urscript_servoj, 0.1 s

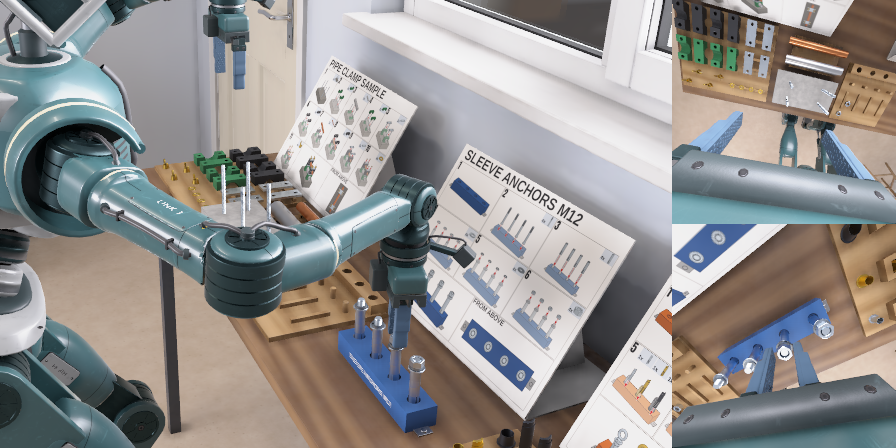R joints 77 68 -79 97 -95 89 -135, 454 -381 871, 0 0 -100, -28 -96 0, 26. L joints 115 55 -87 106 -69 108 -125, 402 253 1089, 0 0 -100, 0 -100 0, 110. Torso joints 336. Base. Camera -84 -1330 1547, 38 82 -42, 92 -40 4
servoj([1.3391, 1.1848, -1.3768, 1.6957, -1.6553, 1.5618, -2.3551]) # right
rq_move(195) # right
servoj([2.0152, 0.9672, -1.5193, 1.8550, -1.1975, 1.8910, -2.1844]) # left
rq_move(0) # left
set_torso([0.336])
set_base([0.000, 0.000, 0.0000])

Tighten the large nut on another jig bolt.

servoj([1.3429, 1.1796, -1.3779, 1.6938, -1.6583, 1.5721, -2.3535]) # right
rq_move(255) # right
set_base([0.000, 0.000, 0.0001])
